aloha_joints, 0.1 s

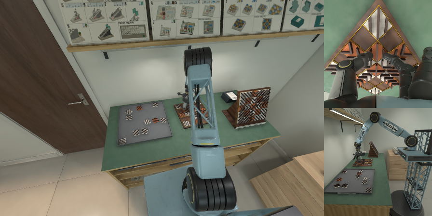R joints 11 54 -12 89 15 38 15, 756 -250 54, 0 -1 -100, 71 -70 0, 27, tips 0 -26 176, 30 121 160, 0 24 178, -30 118 162. Torso joints 649. Base. Head -14 47. Camera 17 184 920, 66 -17 -73, -24 -97 0
[0.200, 0.943, -0.207, 1.560, 0.255, 0.666, 0.256, 0.18, 0.000, -0.026, 0.176, 0.030, 0.121, 0.160, 0.000, 0.024, 0.178, -0.030, 0.118, 0.162, 0.649, 0.000, 0.000, 0.000, -0.247, 0.821]

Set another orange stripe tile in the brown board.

[0.198, 0.933, -0.209, 1.563, 0.253, 0.673, 0.257, 0.21, 0.000, -0.029, 0.176, 0.030, 0.124, 0.157, 0.000, 0.026, 0.178, -0.030, 0.124, 0.157, 0.649, 0.000, 0.000, 0.000, -0.246, 0.821]
